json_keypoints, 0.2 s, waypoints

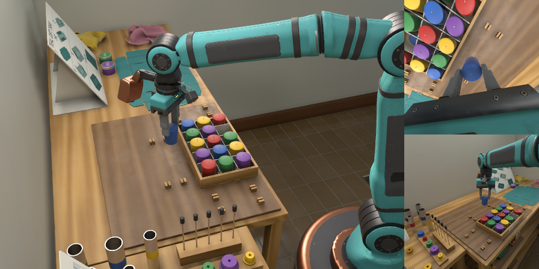R 707 -58 139, 1 0 -100, 39 92 1, 42. Camera 538 885 827, 7 -80 -60, -100 -8 -1
{"arm": {"points": [705.9, -58.2, 259.4, 694.4, -86.2, 139.2, 718.8, -29.4, 139.6]}}

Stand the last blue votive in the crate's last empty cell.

{"arm": {"points": [652.4, -100.4, 259.2, 641.2, -127.5, 139.2, 664.3, -73.6, 139.3]}}
